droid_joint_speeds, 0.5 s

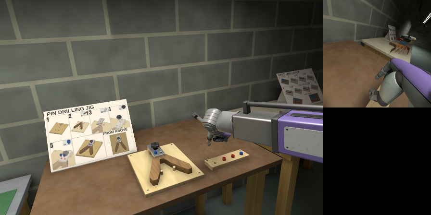R joints 2 83 98 -45 -66 110, 716 -142 104, 40 -7 -92, -2 -100 7, 13, tips 15 25 122, 15 70 123, 6 36 87, -9 32 78, -18 33 70. Torso joints 707. Base. Camera 237 531 541, 74 -60 -31, -64 -76 -7

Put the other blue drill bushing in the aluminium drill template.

[0.36, -0.12, -0.103, 0.16, 0.34, -0.16, 0.86, 0.000, 0.000, 0.000, 0.000, 0.000, 0.000, 0.000, 0.000, 0.000, 0.000, 0.000, 0.000, 0.000, 0.000, 0.000, 0.000, 0.000, 0.000, 0.000]
